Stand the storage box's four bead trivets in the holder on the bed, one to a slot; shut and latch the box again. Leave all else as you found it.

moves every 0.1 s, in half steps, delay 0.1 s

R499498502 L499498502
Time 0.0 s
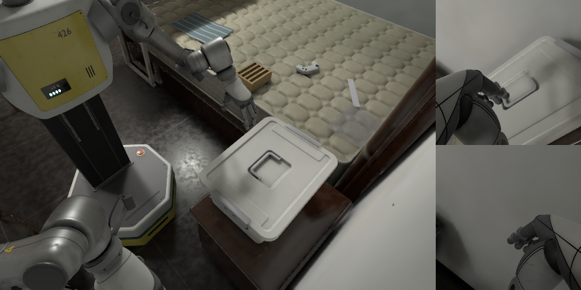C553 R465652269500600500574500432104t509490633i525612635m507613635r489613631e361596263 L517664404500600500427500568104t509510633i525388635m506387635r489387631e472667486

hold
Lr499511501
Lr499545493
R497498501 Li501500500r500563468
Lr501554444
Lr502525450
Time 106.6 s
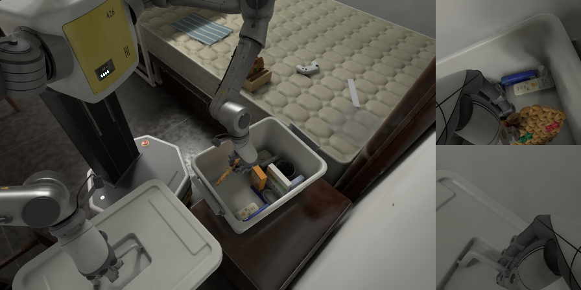C553 R439661284500600500562500422003t517540634i526558636m507559635r489547560e354560282 L518692373470593519420464548004t517461634i525441635m507441635r489454560e531584450

Rt495519493 L515428520497462493500t501483494
Rt495519493 L517428521497462491500t501483494e500452517
Rt495519493 L517428521497462491500t501483494e499450516
Rt495519493 L521426526498462492500t501483494m499507497e498450520
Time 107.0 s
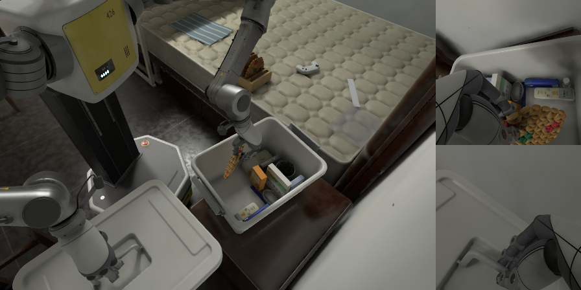C553 R439661284500600500562500422003t517540634i526558636m507559635r489547560e354561282 L521678377472596508408471525004t517461634i525441635m507441635r489453560e531575455

Rt495519493 L527420535498462492500t501483494e496444527
Rt495519493 L535418548500464493500t501483494i499507498
Rt495519493 L541416560500468493500t500483494
Rt495519493 L546418571502472494500t500483494
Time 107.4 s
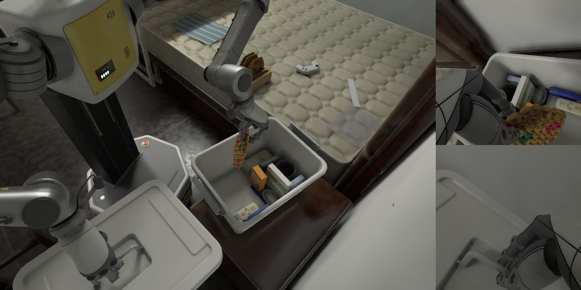C553 R439661284500600500562500422003t517540634i526558636m507559635r489547560e354561282 L528662384476597500403476500004t517461634i526441635m507441635r489453560e531563464

Rt495519493 L547422573501476496500t500484494i498508497
Rt495519493 L532446552501484498500t500484494e490462546
Rt495519493 Lt500484494e494482513
Rt495518493 L502496504t500484494
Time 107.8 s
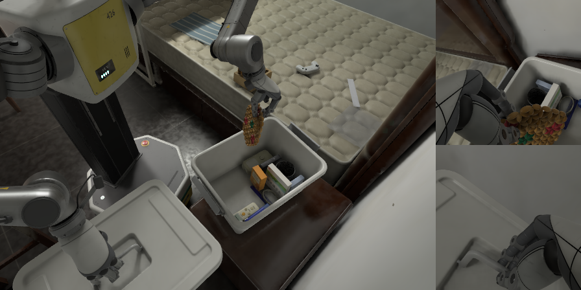C553 R439661284500600500562500422003t517540634i526558636m507559635r489547560e354561282 L536649395479598496403479486004t517461634i526441635m507441635r489453560e529555474

Rt495518493 Lt500484494
Rt495519493 L501498506501500498500t500484494
Rt495519493 L524500531502490497500t500484494
Rt495518493 L552504562503478495500t500484494
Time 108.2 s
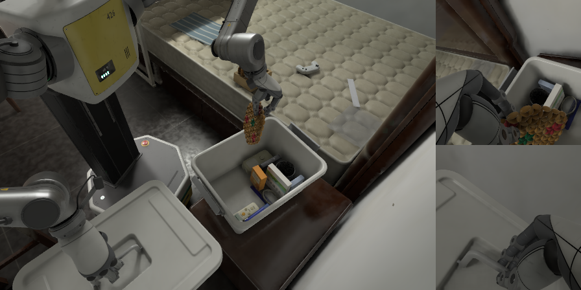C553 R439661284500600500562500422003t517540634i526558636m507559635r489547560e354561282 L536649396480598497403480485004t517461634i526441635m507441635r489453560e529555475

Rt495518493 L569506584505468493500t500484494e499504550
Rt495518493 L570506592504466491500t500484494e496502551
Rt495519493 L566506594504466491500t500484494e495502550
Rt495519493 L561508595505466493500t500484494e494506547
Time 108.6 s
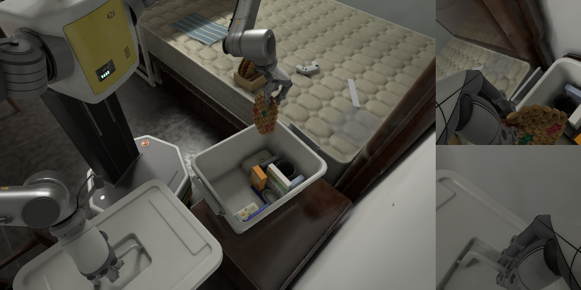C553 R439661284500600500562500422003t517540634i526558636m507559635r489547560e354561282 L550650412485599496408485464004t517461634i526441635m507441635r489453560e528556487

Rt495518493 L557508597505464493500t500484494e494508547
Rt495518493 L554510601505462493500t500484494e495512543
Rt495518493 L548512603506462495500t500484495e493510542
Rt495518493 L542512604506462495500t500484495e492508540
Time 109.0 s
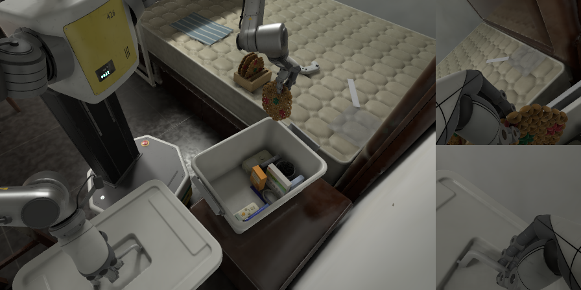C553 R439661284500600500562500422003t517540634i526558636m507559635r489547560e354561283 L562653432490599496420490441004t517461634i526441635m507441635r489453560e527557497

Rt495518493 L538512607505462493500t499484495e490510542
Rt495518493 L533514608505462493500t499484494e489512544
Rt495518493 L526516610506462495500t499484494e488512545
Rt495518493 L520516611505462496500t499484494e488512543
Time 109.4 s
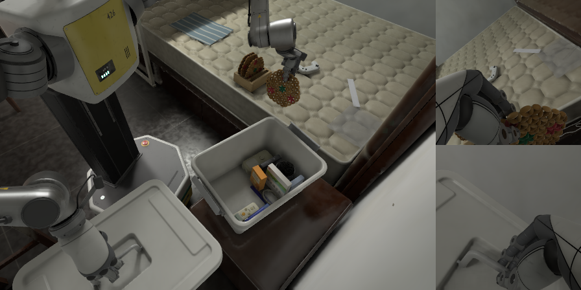C553 R439661284500600500562500422003t517540634i526558636m507559635r489547560e354561283 L570656453495600497438494422004t517461634i526441635m507441635r489453560e524559507

Rt495518493 L515516612505462496500t499484494e485510543
Rt495518493 L508516612502462497500t499484494e483510542
Rt495518494 L502516613502462497500t499484494
Rt495518494 L498518613504462498500t499484494
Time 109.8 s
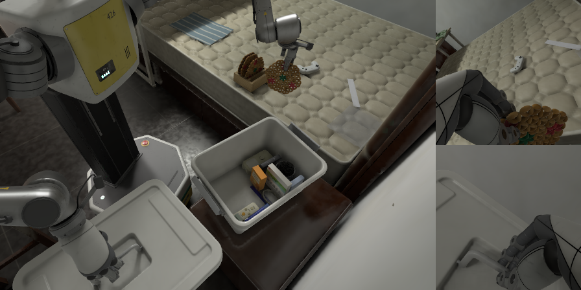C553 R439661284500600500562500422003t517540634i526558636m507559635r489547560e354561283 L574659476498600498462497408004t517461634i526441635m507441635r489453560e520561517

Rt495518493 L492520614504462498500t499484494
Rt495519493 L489518611502462497500t499484494
Rt495519493 L483520610501464498500t499484494e477510540
Rt495518493 L478520609503464499500t499484495e478508536
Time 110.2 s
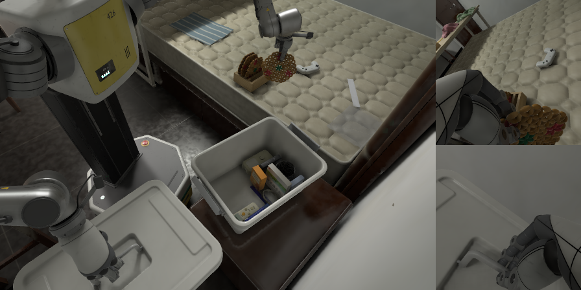C553 R439661284500600500562500422003t517540634i526558636m507559635r489547560e354561283 L572663499500600499488499401004t517461634i526441635m507441635r489453560e515564527

Rt495518493 L474520608503466499500t499484495e476514539
Rt495518493 L469520608500466500500t499484495e467518548
Rt495518493 L467520608500466500500t499484494
Rt495518493 L467520608500464500500t499484494
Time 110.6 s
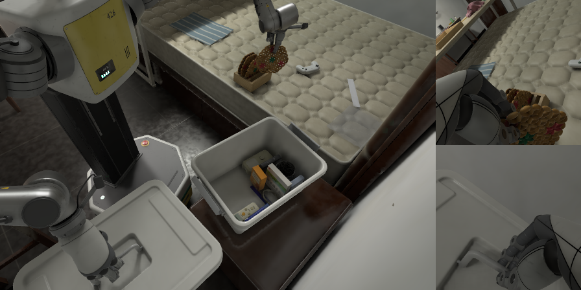C553 R439661284500600500562500422003t517540634i526558636m507559635r489547560e354561283 L567668521500600499512500401004t517461634i526441635m507441636r489453560e508566536

Rt495518493 L465520607502464501500t499484494
Rt495518493 L466520603503468499500t499484494
Rt495518493 L474512572501478498500t499484494
Rt495518493 L487504533t499484494
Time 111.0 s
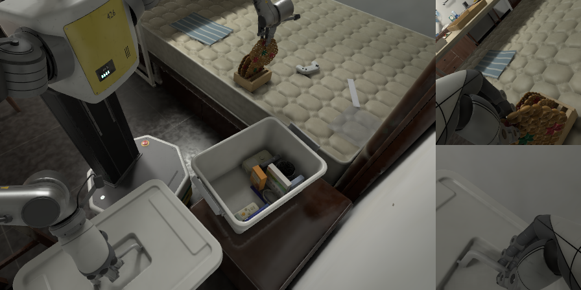C553 R439661284500600500562500422003t517540634i526558636m507559635r489547560e354561282 L560673543500600500536500407004t517461634i526441635m507441636r489453560e503568542

Rt495518493 L498498503500498500500t498484494
Rt495518494 Lt498484494
Rt495518494 L500498500t498484495
Rt495518493 L504516512502490501500t498484495
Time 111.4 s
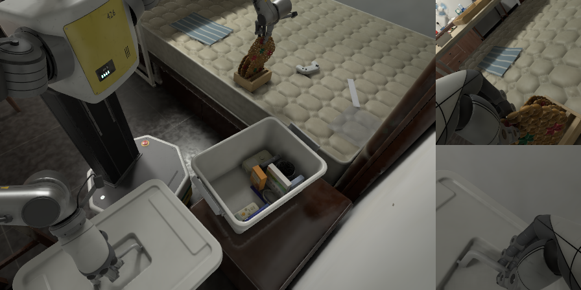C553 R439661284500600500562500422003t517539634i526558636m507559635r489547560e354561282 L560673545500600500538500407004t517461634i526441635m507441636r489453560e503568542

Rt495519493 L509538526503480502500t498484494
Rt495519493 L513554533505472503500t498484494
Rt495518493 L517556536506470502500t498484494
Rt495518493 L515558535506470502500t498484494
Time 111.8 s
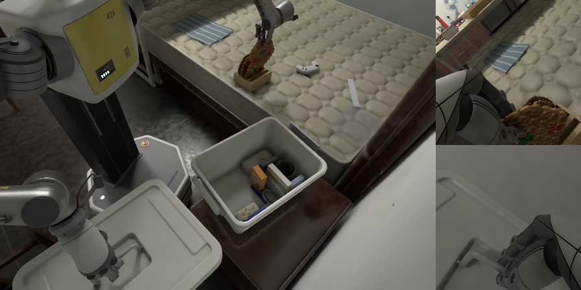C553 R439661284500600500562500422003t517540634i526558636m507559635r489547560e354561282 L562681550498600502551503414004t517461634i526441635m507441636r489453560e511576536

Rt495518493 L513562533506472502500t498484494e547566450
Rt495518493 L509572526505480503500t498484494
Rt495518493 L507580515503488502500t498484495
Rt495518493 L501578506t498484495
